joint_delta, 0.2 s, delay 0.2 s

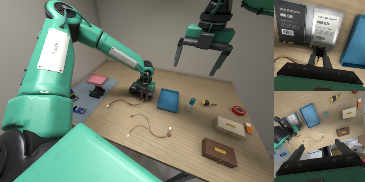R joints 122 13 -91 89 -58 97 -102, 500 38 334, 0 0 -100, 0 -100 0, 110. L joints -56 143 38 111 -72 55 -114, 543 239 32, 0 0 -100, 18 -98 0, 23. Torso joints 602. Camera 126 44 515, 62 38 -69, 52 -85 0

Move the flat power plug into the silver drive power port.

L498500501492503502493477
